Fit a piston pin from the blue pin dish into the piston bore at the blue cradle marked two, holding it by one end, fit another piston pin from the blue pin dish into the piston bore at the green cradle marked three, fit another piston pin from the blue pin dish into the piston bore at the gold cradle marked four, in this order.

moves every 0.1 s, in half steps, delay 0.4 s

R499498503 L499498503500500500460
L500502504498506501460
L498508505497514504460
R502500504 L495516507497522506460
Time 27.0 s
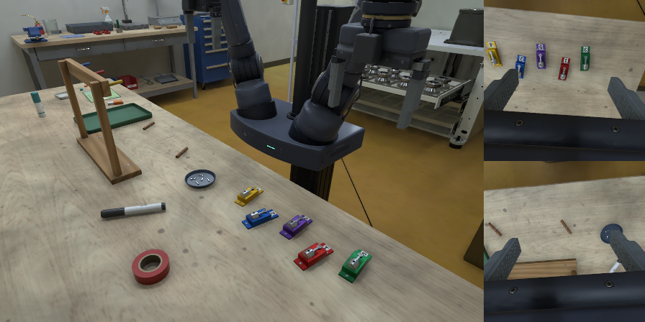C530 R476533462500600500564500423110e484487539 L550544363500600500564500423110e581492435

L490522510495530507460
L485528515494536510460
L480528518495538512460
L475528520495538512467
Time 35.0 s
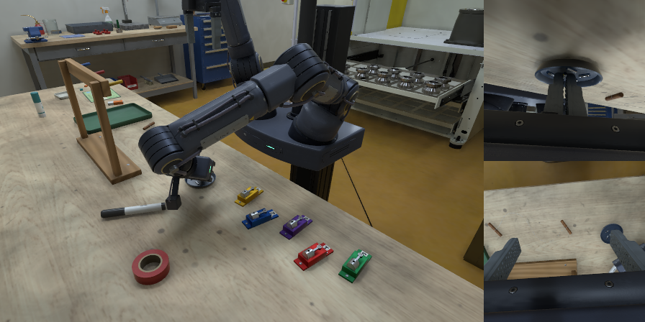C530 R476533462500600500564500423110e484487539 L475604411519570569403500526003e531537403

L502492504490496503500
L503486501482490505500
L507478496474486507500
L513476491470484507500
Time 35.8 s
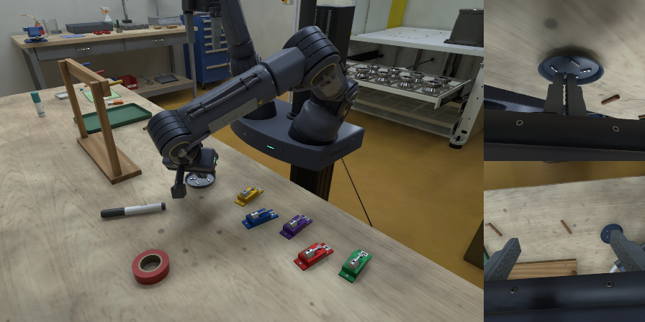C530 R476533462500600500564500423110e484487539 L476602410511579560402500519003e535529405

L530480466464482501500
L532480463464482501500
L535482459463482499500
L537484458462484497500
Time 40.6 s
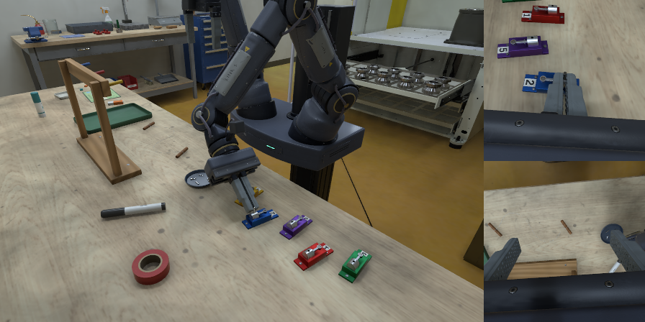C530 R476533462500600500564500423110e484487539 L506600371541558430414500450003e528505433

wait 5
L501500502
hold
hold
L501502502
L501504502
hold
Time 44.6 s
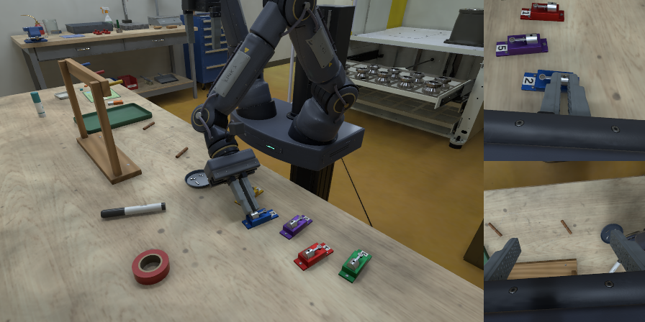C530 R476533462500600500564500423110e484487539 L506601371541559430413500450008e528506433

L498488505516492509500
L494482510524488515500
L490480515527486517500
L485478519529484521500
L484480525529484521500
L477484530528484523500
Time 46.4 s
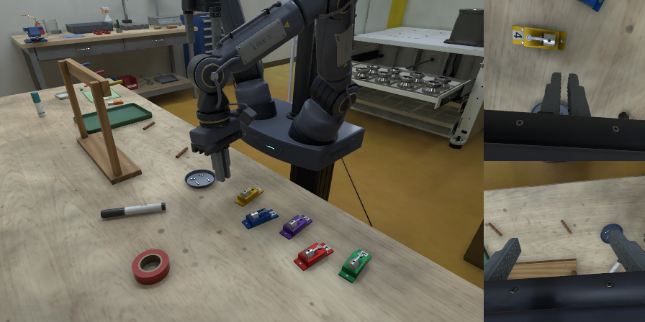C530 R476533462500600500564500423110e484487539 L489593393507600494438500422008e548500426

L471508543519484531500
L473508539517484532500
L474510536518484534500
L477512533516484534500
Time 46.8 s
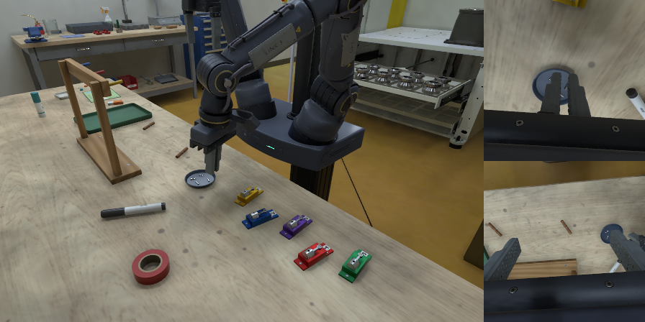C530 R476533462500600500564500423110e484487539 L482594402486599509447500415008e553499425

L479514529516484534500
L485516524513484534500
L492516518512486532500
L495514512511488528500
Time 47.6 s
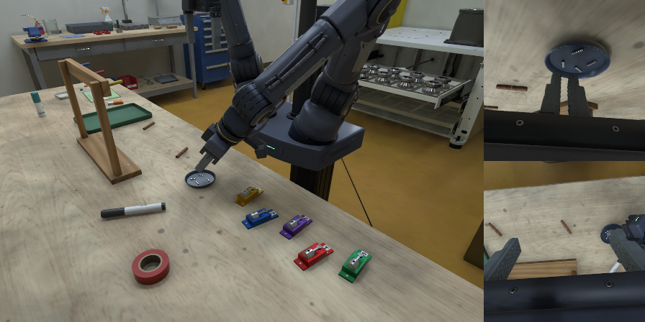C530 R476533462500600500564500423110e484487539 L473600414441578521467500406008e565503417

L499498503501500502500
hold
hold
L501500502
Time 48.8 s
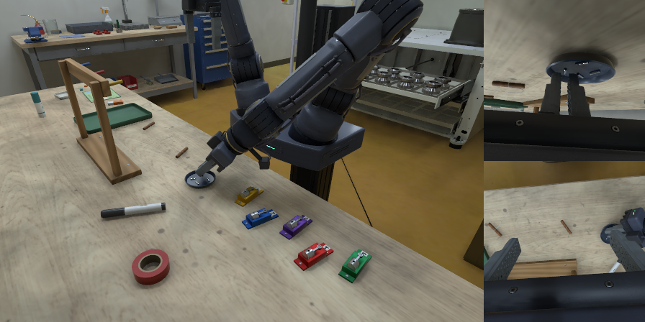C530 R476533462500600500564500423110e484487539 L473603415432571521471501404008e571510409

L501502502
hold
L501498502
hold
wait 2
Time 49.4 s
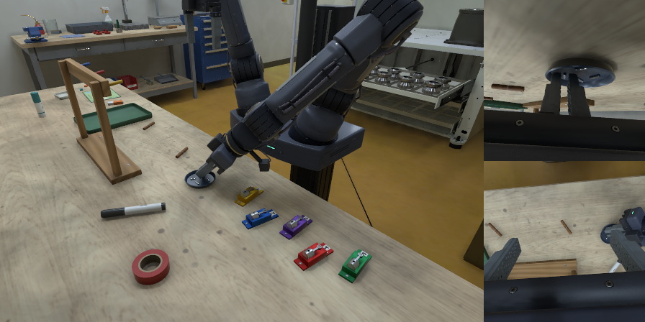C530 R476533462500600500564500423110e484487539 L473604415432571521471500404008e571511408

hold
hold
L499498503500500500497
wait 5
L501498502498500501497
hold
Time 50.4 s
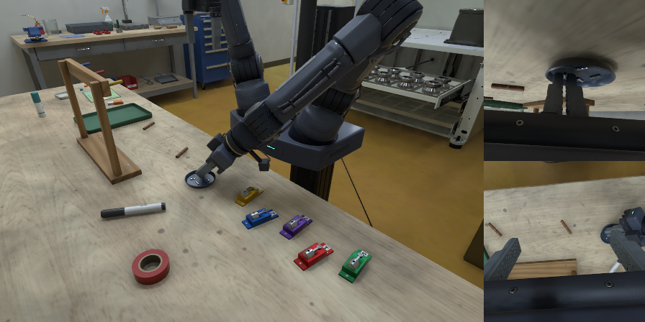C530 R476533462500600500564500423110e484487539 L473604415432571521472501404003e571511408

hold
L503490501498502492505
L505478497496504484500
L512464489491508475500
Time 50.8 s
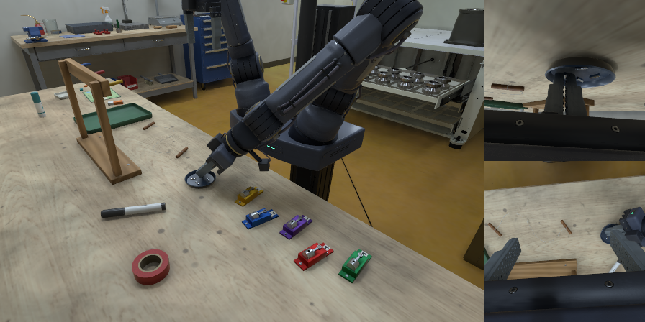C530 R476533462500600500564500423110e484487539 L473604415432571520472500404002e571511408

L523458479489510467500
L535454463487512464500
L547458452486512465505
L558464442487510466500
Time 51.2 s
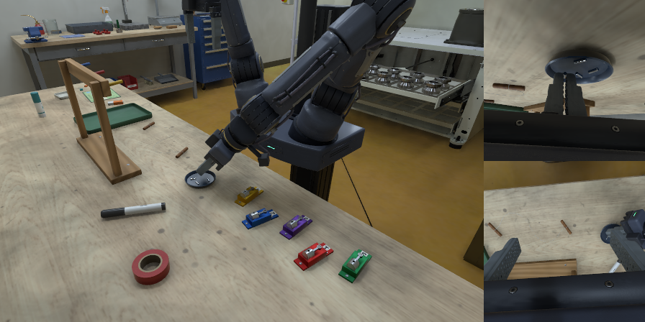C530 R476533462500600500564500423110e484487539 L473602414436574520470500405002e569507412

L565468436487510466500
L572472428484512466500
L579474422484512466500
L580480421485510467500
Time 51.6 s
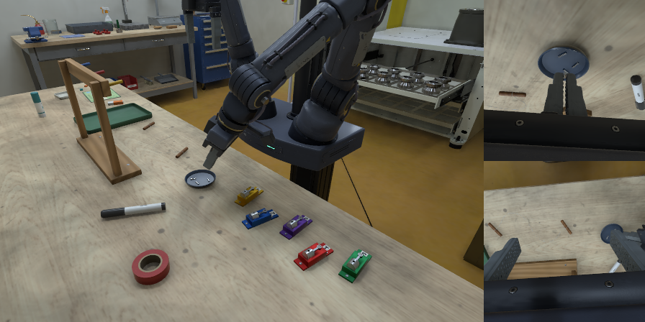C530 R476533462500600500564500423110e484487539 L481593406459590517462500408003e565498423

L584484419483510468500
L583488417483512468500
L585490416482512471500
L585496416482510471500
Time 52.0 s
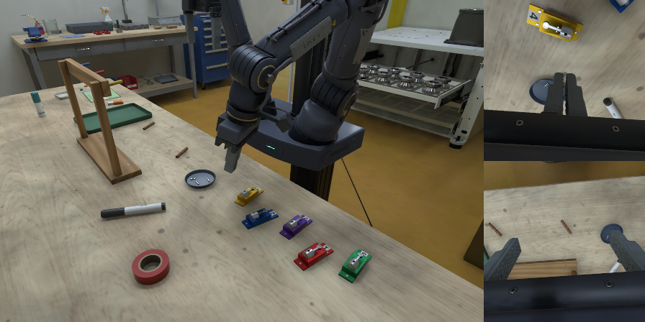C530 R476533462500600500564500423110e484487539 L494588393479597510456500410003e565497425

L586500418481510469500
L580502421481512469500
L580506421480512470500
L580510424478512471500
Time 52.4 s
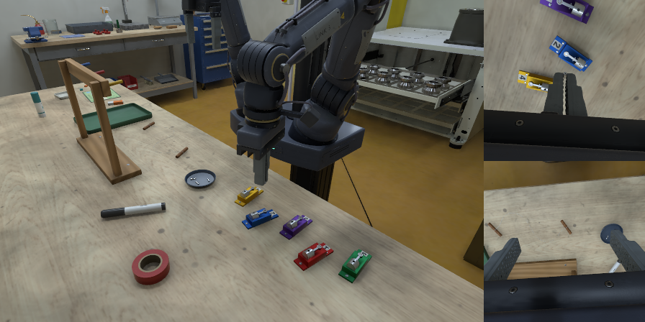C530 R476533462500600500564500423110e484487539 L513585374503600498449500414003e565497424

L573514429478512471500
L565520436477512469500
L557526445475512470500
L546530455474512473500
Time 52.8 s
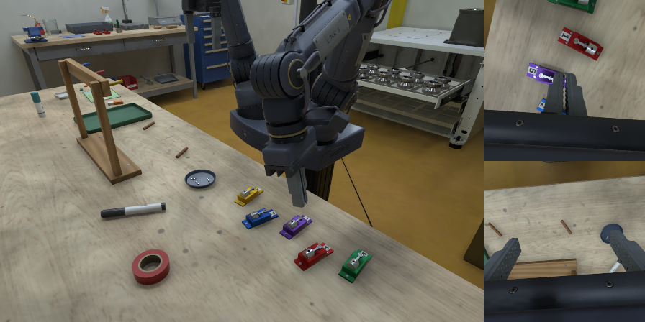C530 R476533462500600500564500423110e484487539 L528586359521597486443501418003e563499422

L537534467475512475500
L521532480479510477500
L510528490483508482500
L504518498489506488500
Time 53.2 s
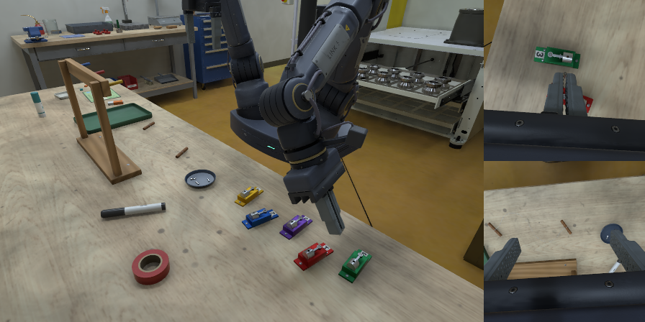C530 R476533462500600500564500423110e484487539 L543590344541585467436501423003e560502419

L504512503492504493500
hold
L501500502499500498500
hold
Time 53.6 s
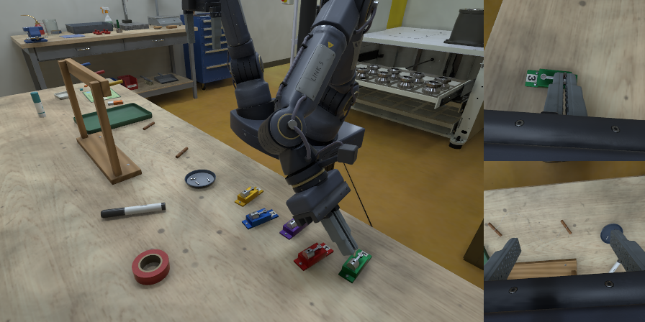C530 R476533462500600500564500423110e484487539 L546596339549574454432500427003e554505417

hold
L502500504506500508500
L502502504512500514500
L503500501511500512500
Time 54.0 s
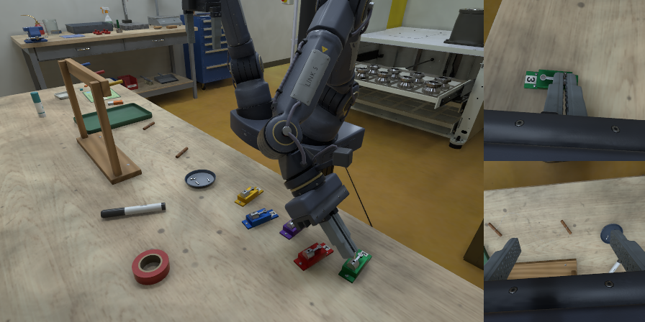C530 R476533462500600500564500423110e484487539 L547598339551571451430500428003e552505417

L498500501506500508500
L499498503
hold
hold
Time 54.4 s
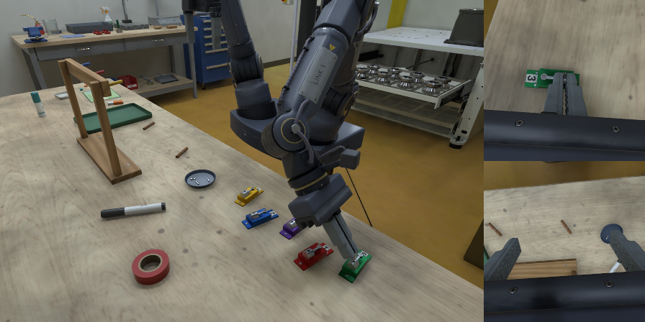C530 R476533462500600500564500423110e484487539 L547598339547576455431500428003e554505417

L501498502
hold
hold
L501500502
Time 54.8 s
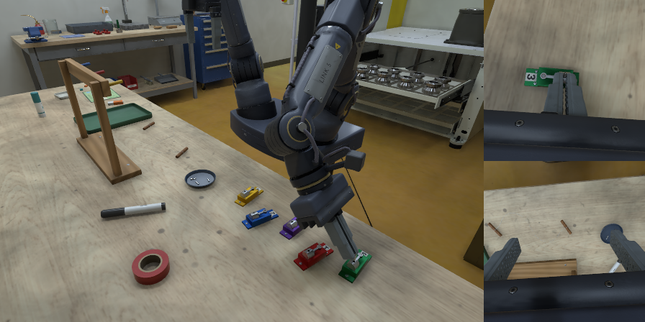C530 R476533462500600500564500423110e484487539 L547599339545578457431500428003e556505416

L499502503
hold
L499500503
L501500502
hold
L501500502
hold
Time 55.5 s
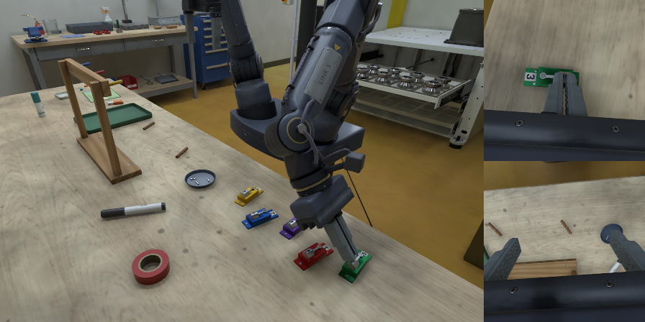C530 R476533462500600500564500423110e484487539 L547599339545578457431500428003e556505416

L501502502
L501504502
L501506502
L501498502
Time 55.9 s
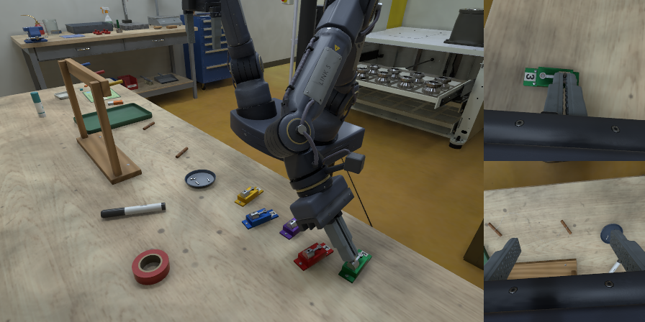C530 R476533462500600500564500423110e484487539 L547599339545578456431500428003e555505416

hold
hold
hold
hold
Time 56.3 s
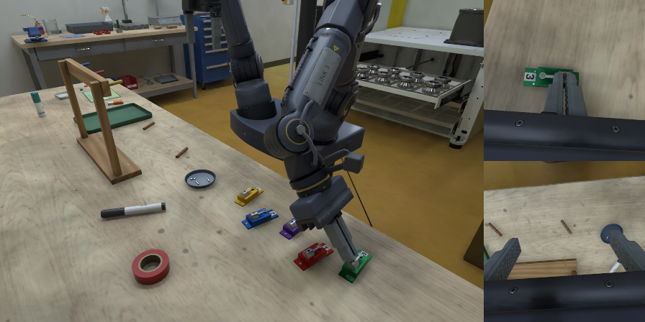C530 R476533462500600500564500423110e484487539 L547599339545577456431500428003e555506416

hold
hold
hold
hold
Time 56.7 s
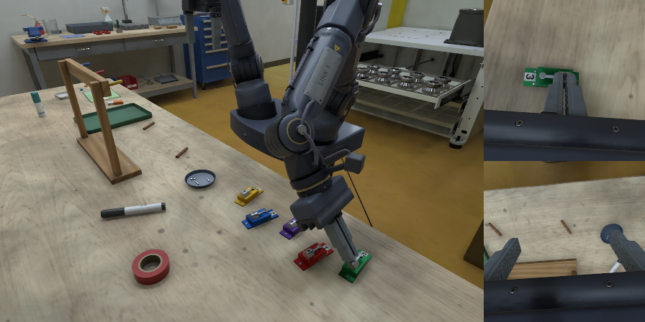C530 R476533462500600500564500423110e484487539 L547599339545578457431500428003e555505416

hold
hold
L500500504
L500502504
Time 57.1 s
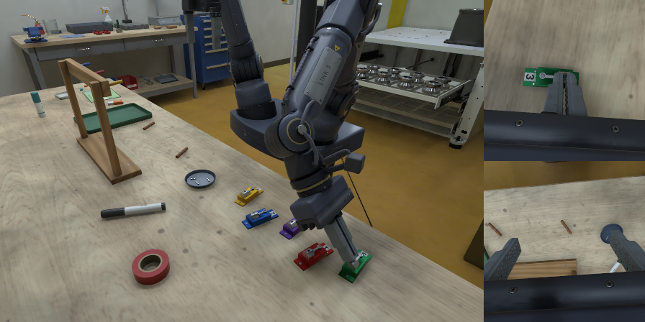C530 R476533462500600500564500423110e484487539 L547599339545578457431500428003e555505416

hold
L501502502
L501502502
L501502502
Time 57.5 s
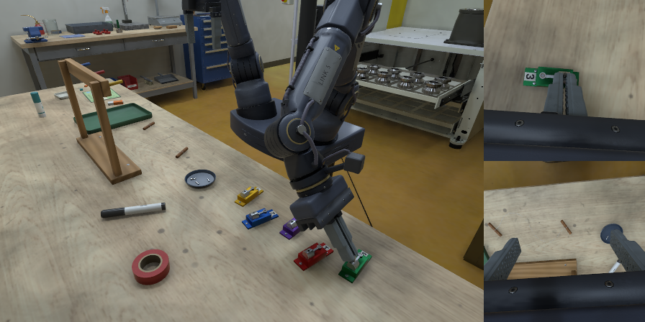C530 R476533462500600500564500423110e484487539 L547600339545578456431500428003e555505416

L501502502
L501502502
L501502502
hold
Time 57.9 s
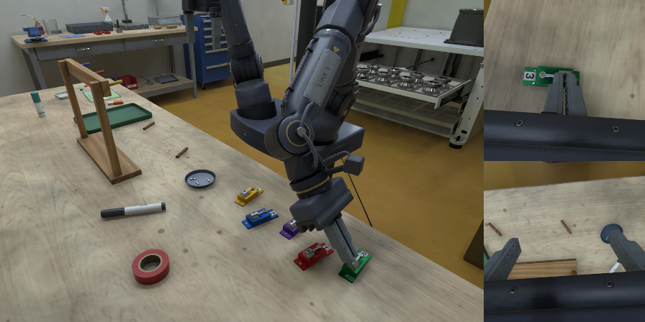C530 R476533462500600500564500423110e484487539 L547600339545578456430500428003e555506416

hold
hold
L501498502500500500510
L501498502500500500506
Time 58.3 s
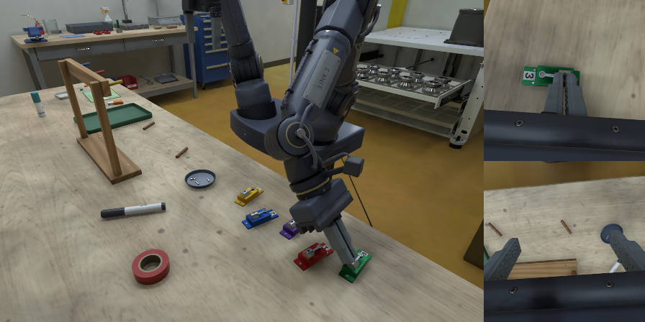C530 R476533462500600500564500423110e484487539 L547601339545578456431500428003e555506415

hold
hold
hold
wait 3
L497486506506500506500
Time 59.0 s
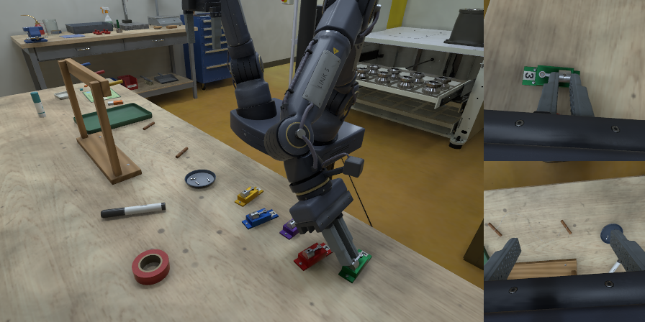C530 R476533462500600500564500423110e484487539 L547601339545578457431500428008e555506415

L492472511512502514500
L478458523518504522500
L462452536525504525500
L442454553527504526500
L430462564528504528500
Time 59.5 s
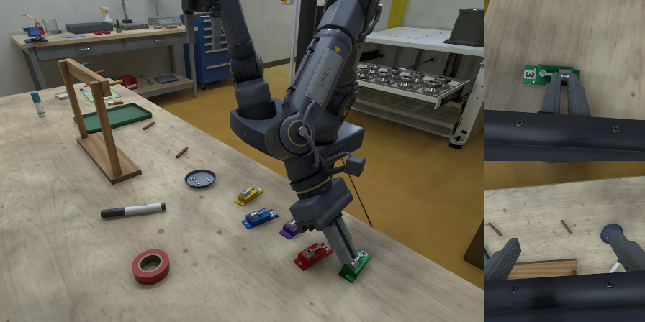C530 R476533462500600500564500423110e484487539 L546600340543580459430500428008e556506415

L420470574527504526500
L412476581527504526500
L407484586527504524500
L408490583526504523500
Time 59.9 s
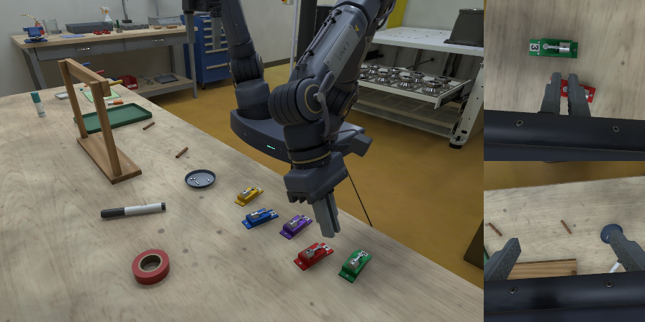C530 R476533462500600500564500423110e484487539 L538591348527592472428500430008e564501419

L410496582525504521500
L409500585526504523500
L411504584523504522500
L411508584523504522500
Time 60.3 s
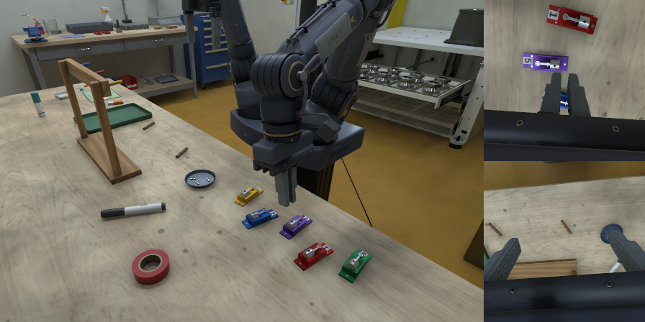C530 R476533462500600500564500423110e484487539 L520587364509599490426500432008e565499421

L409512585526504523500
L412518581528504523500
L412524578529504525500
L418530575531504524500
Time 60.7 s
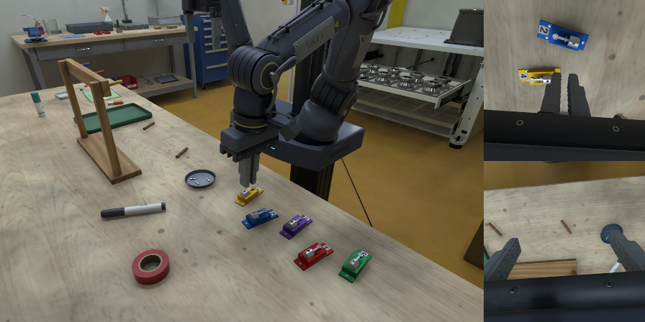C530 R476533462500600500564500423110e484487539 L504587378496600505425500434008e563500421

L432536563531504524500
L447540549529504525500
L465540532526502523500
L483534518521502518500
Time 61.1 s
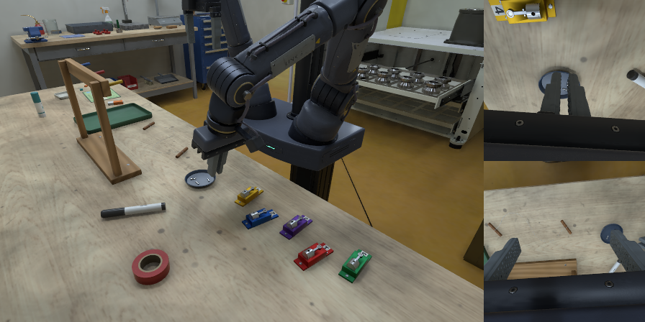C530 R476533462500600500564500423110e484487539 L483592397479594526422500437008e559504417

L494524510516502512500
L498514505508502507500
L499506503504500503500
L501502502501500502500
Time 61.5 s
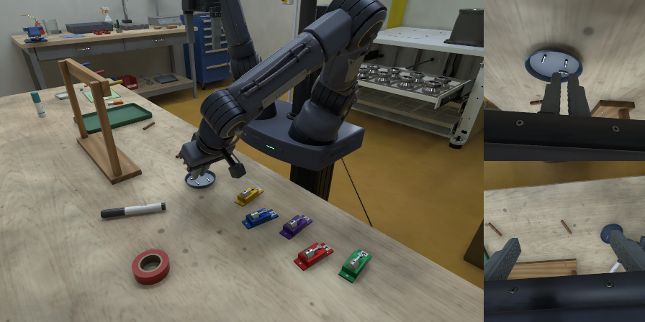C530 R476533462500600500564500423110e484487539 L473600406466583545421500439008e555512409

hold
hold
hold
hold
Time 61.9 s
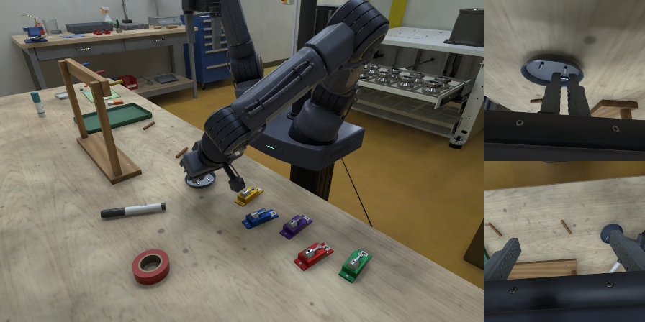C530 R476533462500600500564500423110e484487539 L472603406462578550420500440008e556517405

L501502502
L501506502
L501508502
L501506502
L501504502
hold
L501502502
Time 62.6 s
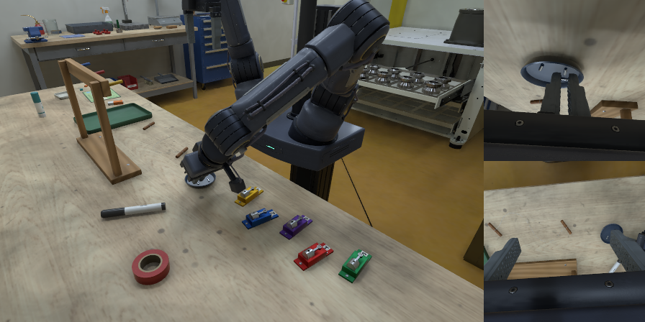C530 R476533462500600500564500423110e484487539 L472603406462578550420500440008e556517405

hold
L501498502
hold
hold
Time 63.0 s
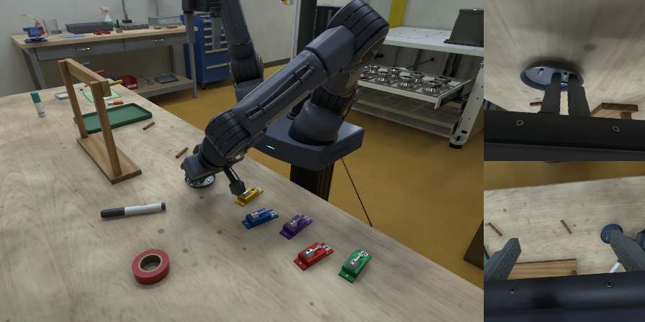C530 R476533462500600500564500423110e484487539 L472604406462578550420500440008e556518404

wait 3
L499498503500500500497
hold
hold
L502498504
hold
hold
L501498502500500500497
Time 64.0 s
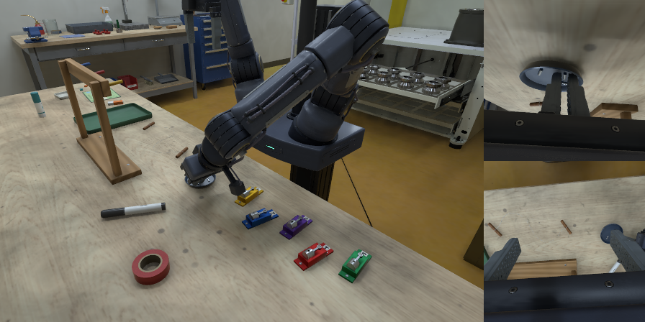C530 R476533462500600500564500423110e484487539 L472604406462578550420500440003e556518404

hold
hold
L501492502493498495505
L503486501485498490500
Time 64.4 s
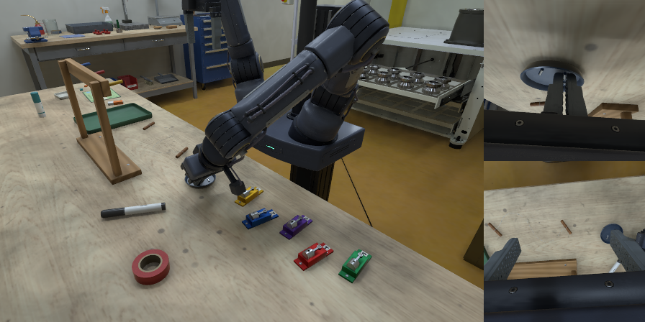C530 R476533462500600500564500423110e484487539 L472604406462578550420500440003e556518404

L506478499477498483500
L510474497473496478500
L516472496469494476500
L521472493468494474500
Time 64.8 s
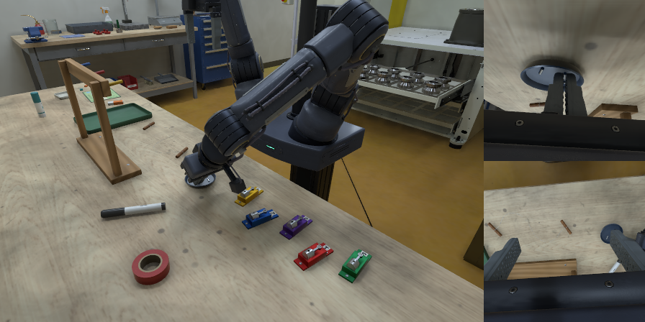C530 R476533462500600500564500423110e484487539 L472604406463579549420500439003e556517405

L526474489471496475500
L528478485471496475500
L532480483471496475500
L534482484470494473500
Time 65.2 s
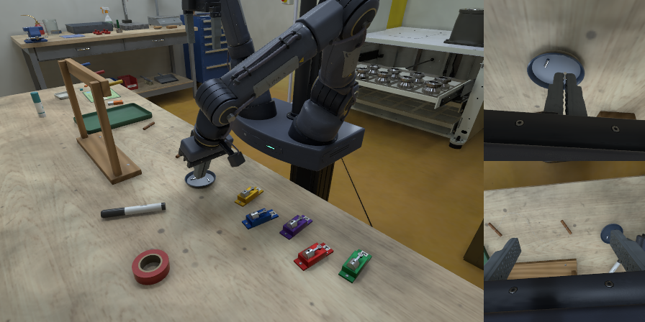C530 R476533462500600500564500423110e484487539 L475599405476592530423500437003e553508413

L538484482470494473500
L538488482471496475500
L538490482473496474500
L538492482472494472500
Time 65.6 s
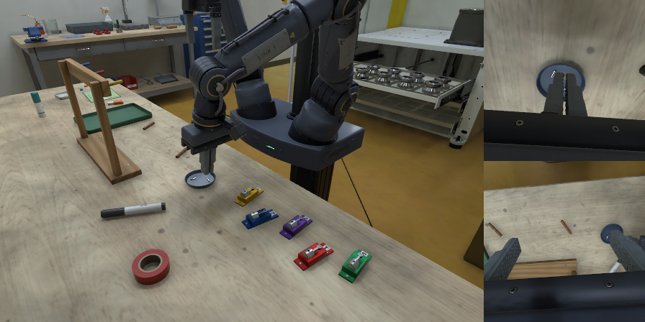C530 R476533462500600500564500423110e484487539 L481594402492599509425500434003e551502422

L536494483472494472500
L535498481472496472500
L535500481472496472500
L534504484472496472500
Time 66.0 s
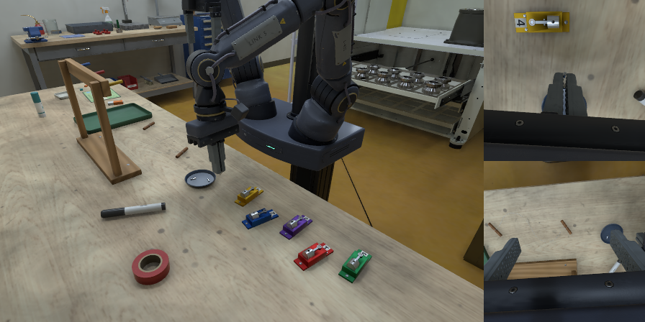C530 R476533462500600500564500423110e484487539 L488592398511599489427500431003e548498428

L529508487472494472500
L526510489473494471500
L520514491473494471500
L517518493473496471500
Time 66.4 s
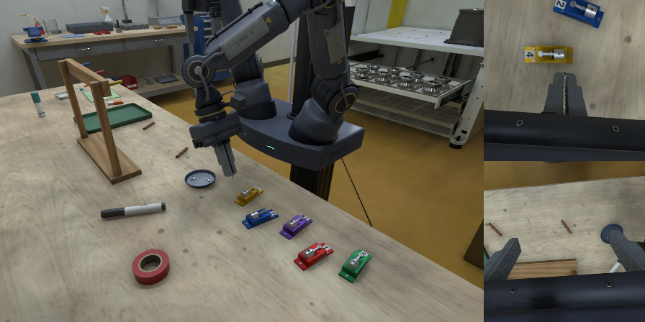C530 R476533462500600500564500423110e484487539 L495592393530591470430500429003e542498432

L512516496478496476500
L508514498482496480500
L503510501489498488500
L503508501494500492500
